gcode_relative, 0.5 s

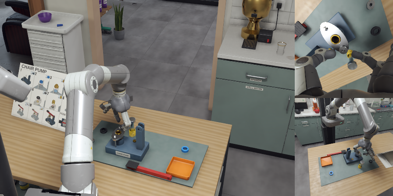R 716 -6 132, 0 0 -100, 81 59 0, 40, tips 0 -33 158, 30 124 157, 0 31 160, -30 125 157. Camera -760 -340 1285, 83 11 -55, 13 -99 -1

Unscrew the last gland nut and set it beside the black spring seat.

G91 G1 X0.5 Y-0.2 Z-17.8 A0.0 B0.0 C0.0 S22.1
M100 (thumb) 0.0 3.1 0.2
M100 (middle) 0.0 -6.6 -0.1
